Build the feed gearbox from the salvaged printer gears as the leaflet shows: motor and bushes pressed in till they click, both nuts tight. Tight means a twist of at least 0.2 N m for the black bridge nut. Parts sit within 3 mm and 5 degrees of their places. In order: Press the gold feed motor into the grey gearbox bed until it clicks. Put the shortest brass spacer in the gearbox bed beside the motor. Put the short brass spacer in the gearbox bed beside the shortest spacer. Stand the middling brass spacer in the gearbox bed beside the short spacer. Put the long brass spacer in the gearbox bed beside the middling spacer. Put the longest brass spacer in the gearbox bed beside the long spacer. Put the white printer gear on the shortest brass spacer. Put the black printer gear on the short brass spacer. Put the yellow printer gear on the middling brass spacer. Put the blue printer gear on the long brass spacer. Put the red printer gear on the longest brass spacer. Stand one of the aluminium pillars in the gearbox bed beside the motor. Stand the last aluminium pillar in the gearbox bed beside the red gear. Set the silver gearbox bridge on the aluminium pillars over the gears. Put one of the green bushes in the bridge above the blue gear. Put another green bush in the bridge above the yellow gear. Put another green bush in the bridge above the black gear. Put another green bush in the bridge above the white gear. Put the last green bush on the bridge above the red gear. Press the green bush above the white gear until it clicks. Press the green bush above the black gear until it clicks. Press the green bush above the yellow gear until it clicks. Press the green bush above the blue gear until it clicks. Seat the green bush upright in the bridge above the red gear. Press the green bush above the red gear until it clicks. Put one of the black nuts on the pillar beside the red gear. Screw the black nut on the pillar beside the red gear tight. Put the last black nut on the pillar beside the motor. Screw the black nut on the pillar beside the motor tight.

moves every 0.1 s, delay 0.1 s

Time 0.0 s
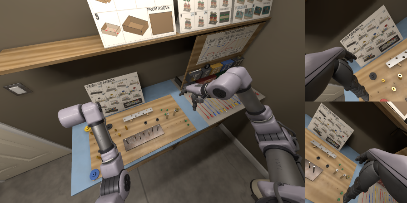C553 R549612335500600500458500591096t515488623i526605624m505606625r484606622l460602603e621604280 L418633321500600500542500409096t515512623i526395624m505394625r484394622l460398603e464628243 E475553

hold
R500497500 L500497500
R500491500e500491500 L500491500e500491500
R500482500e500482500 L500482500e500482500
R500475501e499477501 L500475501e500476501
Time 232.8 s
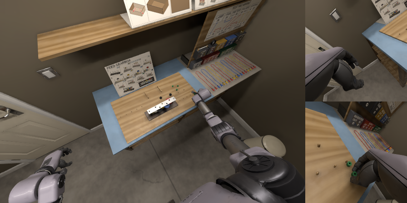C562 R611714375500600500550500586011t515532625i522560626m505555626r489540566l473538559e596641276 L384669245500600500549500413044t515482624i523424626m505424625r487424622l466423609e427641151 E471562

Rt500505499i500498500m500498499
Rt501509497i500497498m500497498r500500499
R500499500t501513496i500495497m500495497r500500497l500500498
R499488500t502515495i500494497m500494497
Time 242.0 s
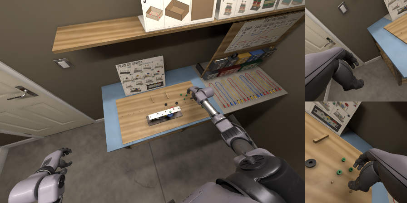C562 R584699376500600500474500597044t515517625i523576625m505576625r489540566l473537559e603635271 L381665248500600500550500414044t515482624i523424626m505424625r487424622l466423609e421637154 E471562

B502487514
hold
hold
hold
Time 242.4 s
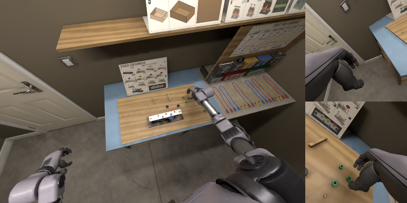C562 R586701374500600500476500597044t515517625i523576625m505576625r489540566l473537559e604636271 L381667249500600500549500413044t515482624i523424626m505424625r487424622l466423609e423638154 E471562

hold
hold
R501511499t500503500i500499500m500498500
R502521499t500506500i500496500m500495500
R502523499i500496500
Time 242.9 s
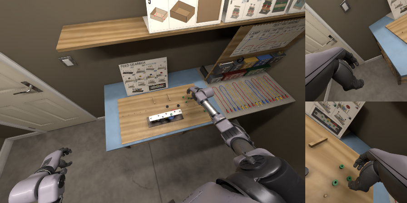C562 R584701372500600500476500597043t515518625i523576625m505576625r489540566l473537559e601636269 L378666247500600500549500413044t515482624i523424626m505424625r487424622l466423609e421638153 E471562

R502518500t500506500i500496500m500495500
R501513500t500505500i500496500m500495500
R500509500t500505500i500496500m500495500
R500504501t500505500i500496500m500495500
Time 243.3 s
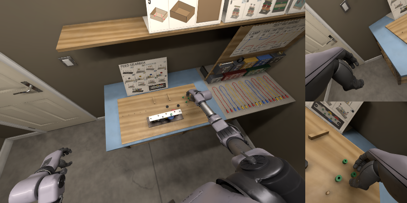C562 R587710373499600500475500597030t515525625i523571625m505569625r489540566l473537559e599639272 L381667249500600500549500413044t515482624i523424626m505424625r487424622l466423609e423638154 E471562

R500503500t500505499i500496500m500495500
Rt500505499i500496500m500495500
Rt500505500i500496500m500495500
Rt500503500i500496500m500495500
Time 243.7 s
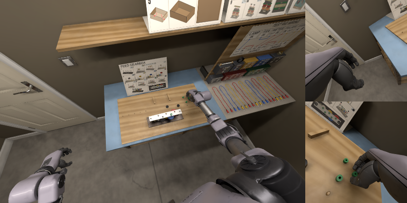C562 R587711374500600500475500597019t515531624i522566625m505563625r489540566l473537559e598639273 L381667249500600500549500413044t515482624i523424626m505424625r487424622l466423609e423638154 E471562

Rt500503500i500496500m500495500
Rt500504500i500496500m500495500
Ri500496500m500495500
Rt500499500i500495500m500499500
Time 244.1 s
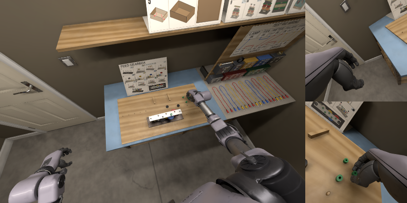C562 R587711374500600500475500597010t515534624i522561625m505558626r489540566l473537559e598639273 L381667249500600500549500413044t515482624i523424626m505424625r487424622l466423609e423638154 E471562

Rt500503499i500499500m500498499
R501501499t501508497i500498499m500497498r500500499l500500499
Rt501513496i500498498m500495497r500500497l500500497
Rt501509497m500496498
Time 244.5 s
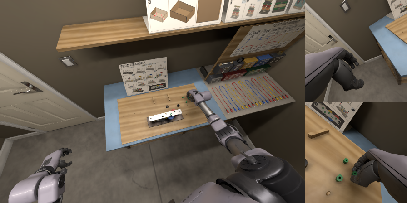C562 R587711373500600500475500597009t515534624i522560626m505556626r489540566l473537559e598639273 L381667249500600500549500413044t515482624i523424626m505424625r487424622l466423609e423638154 E471562

Rt500508498i500496499r500500497
Rt500507498r500500497l500500498
Rl500500498
R500493499r500500497l500500498
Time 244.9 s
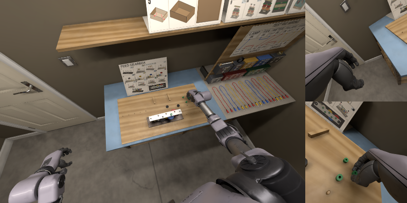C562 R587711373500600500475500597007t515536624i522560625m505556625r489540562l473537556e598639273 L381667249500600500549500413044t515482624i523424626m505424625r487424622l466423609e423638154 E471562

R499481499r500501497l500501498
R493472494500498500500
R482469486500495500500
R471472476500493500500t500509497i500495498m500495498r500501498l500501498
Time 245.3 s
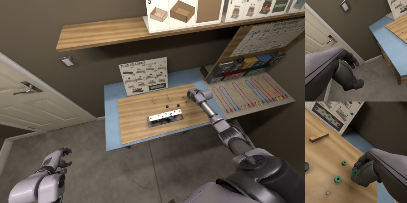C562 R586705373500600501475499597007t515536624i522560625m505556625r488541558l473538553e603638270 L381667249500600500549500413044t515482624i523424626m505424625r487424622l466423609e423638154 E471562

R465475471500491500500t501510497
R462478469500490500500t501511497i500494498m500494498r500501498
R461479468500489500500r500501499l500501499
R461480468500490501500
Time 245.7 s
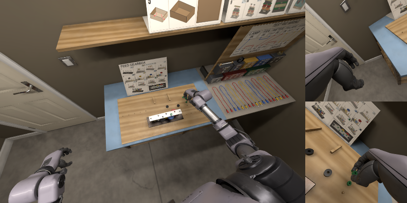C562 R573694361501600501463499593007t515536624i522560625m505556625r488542556l472539552e609638262 L381667249500600500549500413044t515482624i523424626m505424625r487424622l466423609e423638154 E471562

R461480469500490501500
R460480468500490501500
R461480469500489500500
R461482468500489500500
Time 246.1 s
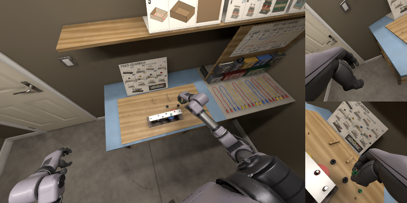C562 R557686348500600502451498587007t515536624i522560625m505556626r488543556l472540551e607641254 L381667249500600500549500413044t515482624i523424626m505424625r487424622l466423609e423638154 E471562

R459484467500489500500
R459492467500490500500
R459502467501489500500
R463509471500490500500t500509497i500496498m500495497
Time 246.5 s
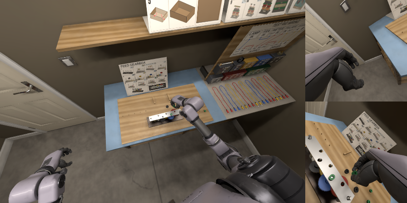C562 R541679335500600503438498579007t515536624i522560625m505556626r488543556l472540551e594649246 L381667249500600500549500413044t515482624i523424626m505424625r487424622l466423609e424638154 E471562

R471511477500493500500t500507498i500496499m500496498
R482509487500496500500
R493505494
hold
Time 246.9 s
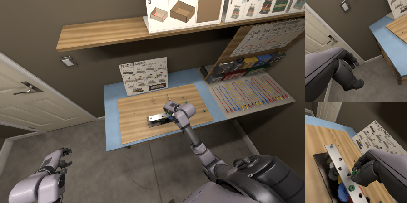C562 R529683325500600504431497572007t515536624i522560625m505556625r488543556l472540551e577654235 L381667249499600500549500413044t515482624i523424626m505424625r487424622l466423609e424638154 E471562

hold
hold
R499503501499499501500
R498506501
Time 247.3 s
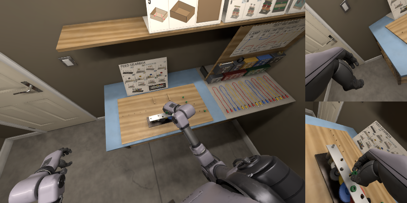C562 R528684325500600504430497572007t515536624i522560625m505556625r488543556l472540551e577654235 L381667249500600500549500413044t515482624i523424626m505424625r487424622l466423609e423638154 E471562

R499506501
R499506500
R500505500
R500505500
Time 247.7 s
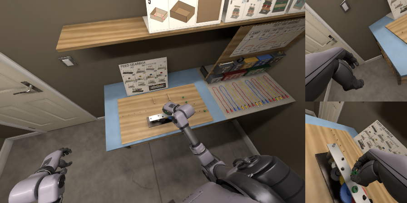C562 R528686325499600503430497571007t515535624i522560625m505556625r488543556l472540551e577654235 L381667249500600500549500413044t515482624i523424626m505424625r487424622l466423609e423638154 E471562

hold
hold
hold
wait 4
R499501501
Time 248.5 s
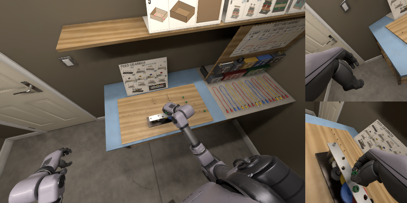C562 R528687325499600503430497571007t515535624i522560625m505556625r488543556l472540551e577654235 L381667249500600500549500413044t515482624i523424626m505424625r487424622l466423609e423638154 E471562

R499503501
hold
Rt500509497
Rt500511497m500496498
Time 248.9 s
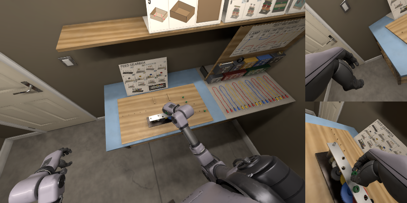C562 R528688326499600503430497571007t515535624i522559625m505555625r488543556l472540551e577654235 L381667249500600500549500413044t515482624i523424626m505424625r487424622l466423609e423638154 E471562

Rt501512496i500496499
Rt501509497i500497499
R500502500t500503499i500499499m500499499
Rt500499500i500501500m500501500
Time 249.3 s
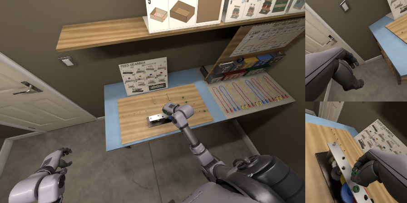C562 R528688326499600503430497571007t515535624i522559625m505555625r488543556l472540551e577654235 L381667249500600500549500413044t515482624i523424626m505424625r487424622l466423609e423638154 E471562

hold
R500501500t500499500i500501500m500501500
R500500500t500499500i500501500m500501500
R500497500t500496500i500503500m500504500
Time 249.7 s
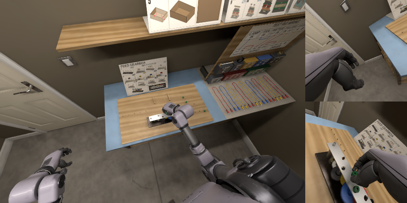C562 R528688326499600503430497571010t515533624i522561625m505557625r488543556l472540551e577654235 L381667249500600500549500413044t515482624i523424626m505424625r487424622l466423609e423638154 E471562

R500487500t500493500i501507500m500509500r500499503l500499502
R502477502t500490500i501510500m500512500r500499505l501498505
R512476510500496500500t500490500i501512500m500513500r500499505l501498506
R525482519500493500500t500490500i501511500m500511500r500499505l500499505
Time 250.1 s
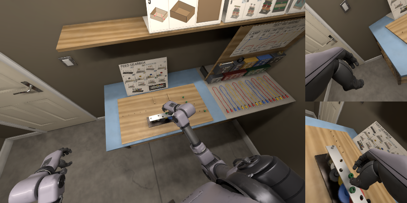C562 R528681326499600503429497571027t515525624i522569625m505567625r488542559l473538554e577654236 L381667249500600500549500413044t515482624i523424626m505424625r487424622l466423609e423638154 E471562

R537492526500490499500i501506500r500499505l500500504
R542501529499488500500i500502500m500504500r500499504
R544507532499487500500t500499500r500499503
R544510532499488500500
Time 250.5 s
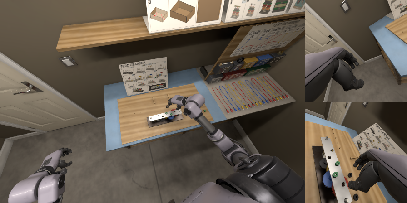C562 R543679337500600502419498559044t515517624i523577625m505576625r489541565l473538559e603644252 L381667249500600500549500413044t515482624i523424626m505424625r487424622l466423609e423638154 E471562

R542516531499489500500
R540521530499489500500
R539525529500489500500
R538527527500489500500
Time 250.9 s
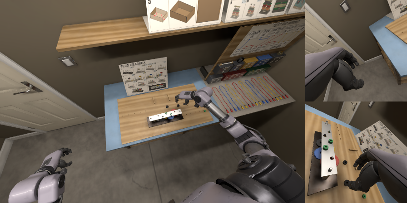C562 R560686349500600501411499545044t515518624i523576625m505576625r489540566l473538559e616631266 L381667249500600500549500413044t515482624i523424626m505424625r487424622l466423609e423638154 E471562

R538529527500489500500
R536527527499490500500
R529522522500492499500
R521516516500494499500
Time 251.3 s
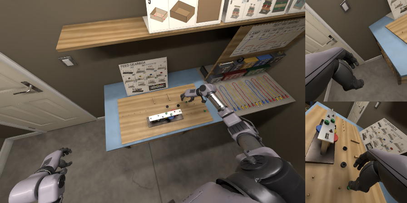C562 R575697360499600500405499531044t515518624i523576625m505576625r489540566l473538559e610629277 L381667249500600500549500413044t515482624i523424626m505424625r487424622l466423609e424638154 E471562

R512510507500496499500
hold
hold
hold
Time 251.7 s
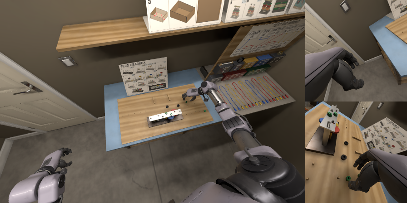C562 R580701363499600500404499527044t515518624i523576625m505576625r489540566l473538559e605629283 L381667249500600500549500413044t515482624i523424626m505424625r487424622l466423609e424638154 E471562

R501510500t500502500i500499500m500498500
R502520499500501499500t500505500i500496500m500495500
R501524499t500505500
R501519499t500505500i500496500m500495500
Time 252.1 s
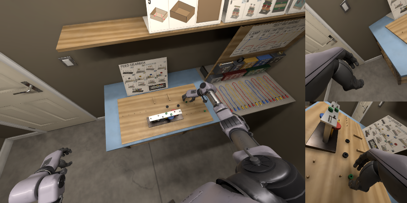C562 R580706363500600500404500527038t515520624i523574625m505573625r489540566l473538559e602630284 L381667249500600500549500413044t515482624i523424626m505424625r487424622l466423609e423638154 E471562

R501513500t500504500i500496500m500495500
R500508500t500504500i500496500m500495500
R500505501t500504500i500496500m500495500
Rt500504500i500496500m500495500
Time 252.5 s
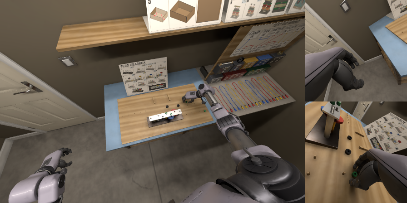C562 R580711363500600500404500527028t515525624i522569625m505567625r489540566l473538559e598631286 L381667249500600500549500413044t515482624i523424626m505424625r487424622l466423609e423638154 E471562

Rt500504500i500496500m500495500
R500500500t500504500i500496500m500495500
Rt500504500i500496500m500495500
Rt500504500i500496500m500495500
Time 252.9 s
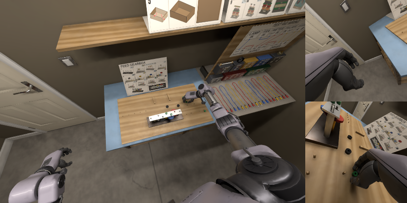C562 R580711363500600500404500528018t515530624i522565625m505561625r489540566l473538559e597631286 L381667249500600500549500413044t515482624i523424626m505424625r487424622l466423609e423638154 E471562

Rt500504500i500496500m500495500
Rt500505500i500496500m500495500
Rt500505500i500496500m500495500
Rt500500499i500498500m500499500
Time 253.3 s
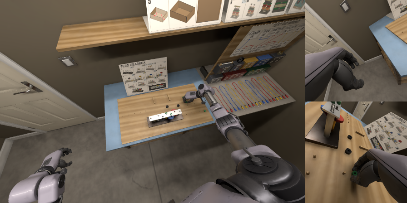C562 R580711363500600500404500528010t515534625i522561625m505556626r489540566l473538559e597631286 L381667249500600500549500413044t515482624i523424626m505424625r487424622l466423609e423638154 E471562

R500498500t500505498m500498498
R500488499t501509497i500497499m500496498r500500497l500500498
R497476497t501513496i500496498m500495497
R487470490i500495498r500500497l500500497
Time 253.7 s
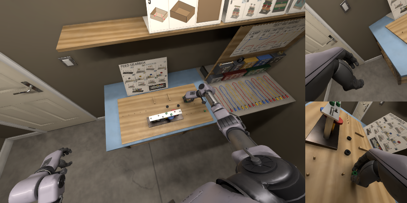C562 R580708363501600500404501528008t515535624i522560625m505555625r489540565l473538558e599631285 L381667249500600500549500413044t515482624i523424626m505424625r487424622l466423609e423638154 E471562

R475469482500500501500t501511497i500494498m500494497r500500497
R466471475r500500497l500500498
R463471472500500501500l500500498
R462473472r500500497l500500498
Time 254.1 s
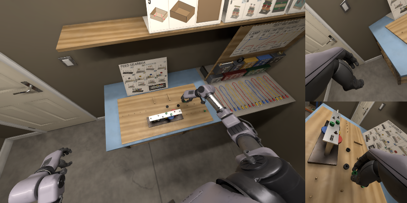C562 R570696355501600500404500528007t515536624i522560625m505555625r489540561l473538556e610630275 L381667249500600500549500413044t515482624i523424626m505424625r487424622l466423609e423638154 E471562

R463473473500500501500
R462473473r500501497l500501498
R462474472500500501500
R460479471
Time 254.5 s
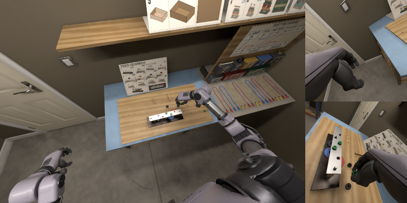C562 R554684344500600501404500528007t515536624i522560625m505555625r488541558l473538553e614631268 L381667249500600500549500413044t515482624i523424626m505424625r487424622l466423609e423638154 E471562

R459484470m500495498r500501499l500501498
R458490470500499501500
R457494470
R457503469r500501499l500501499
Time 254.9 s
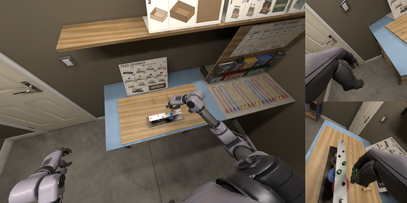C562 R537678331499600501404499527007t515536624i522560625m505555625r488542557l472540551e606640260 L381667249500600500549500413044t515482624i523424626m505424625r487424622l466423609e423638154 E471562

R460511471500500500500
R467514477
R476513483
R489507492
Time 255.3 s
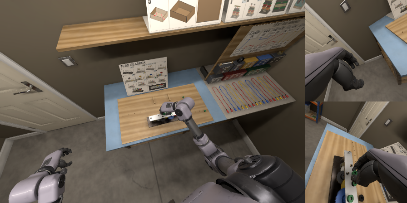C562 R519681319499600502404498528007t515536624i522560625m505555625r488543556l472540550e580651245 L378666247499600500549500413044t515482624i523424626m505424625r487424622l466423609e421638153 E471562

R496503496500500500500
R500500500
hold
hold
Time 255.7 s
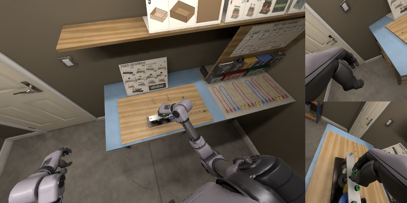C562 R520684319499600502404498527007t515536624i522560625m505555625r488543556l472540550e577654243 L381667249500600500549500413044t515482624i523424626m505424625r487424622l466423609e424638154 E471562

hold
R502503500501499501500
R504504500501499502500
R503504500
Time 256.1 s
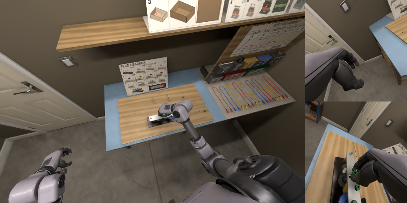C562 R521684319498600502404497527007t515536624i522560625m505555625r488543556l472540550e578654243 L381667249500600500549500413044t515482624i523424626m505424625r487424622l466423609e423638154 E471562

hold
R500500500
hold
hold
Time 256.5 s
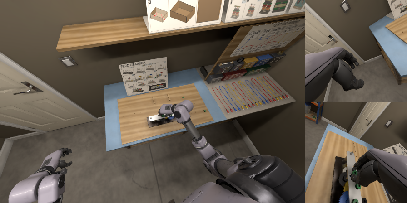C562 R521685319497600503404496526007t515536624i522560625m505555625r488543556l472540550e580653243 L381667249500600500549500413044t515482624i523424626m505424625r487424622l466423609e423638154 E471562

hold
R499501500
R499503500
R500504500
R501504500
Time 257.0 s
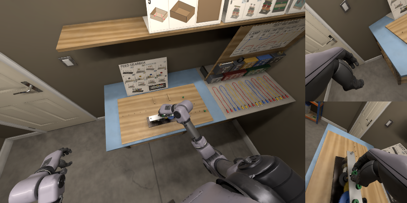C562 R521686319497600503404496527007t515536624i522560625m505555625r488543556l472540550e580653243 L381667249500600500549500413044t515482624i523424626m505424625r487424622l466423609e423638154 E471562

R500505500
hold
hold
hold
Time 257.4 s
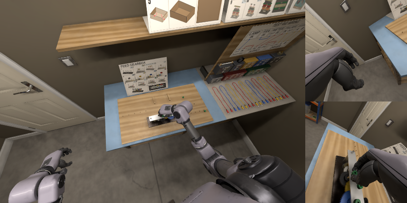C562 R521687319497600503404496526007t515536624i522560625m505555625r488543556l472540550e580653242 L381667249500600500549500413044t515482624i523424626m505424625r487424622l466423609e423638154 E471562

R500501500
R500503500t500510497
hold
hold
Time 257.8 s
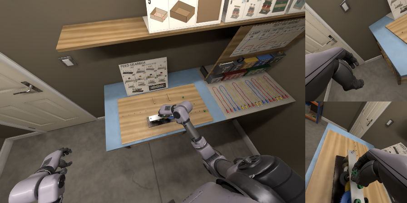C562 R521688319497600503404496526007t515536624i522560625m505555625r488543556l472540550e580653242 L381667249500600500549500413044t515482624i523424626m505424625r487424622l466423609e423638154 E471562

hold
R500501500t500505499i500497499m500497499
Rt501500500i500499500m500499500
Rt500499500i500501500m500501500
Ri500501500
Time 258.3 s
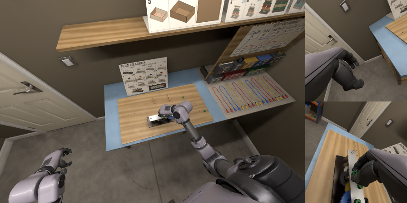C562 R521688319497600503404496526008t515535624i522561625m505555626r488543556l472540550e580653242 L381667249500600500549500413044t515482624i523424626m505424625r487424622l466423609e423638154 E471562

R500500499t499499500i500501500m500502500
R500497499i500501500m500502500
R501487500t500495500i501505500m500506500
R503478503500501500500t500491500i501509500m500513499r500498505l500499504
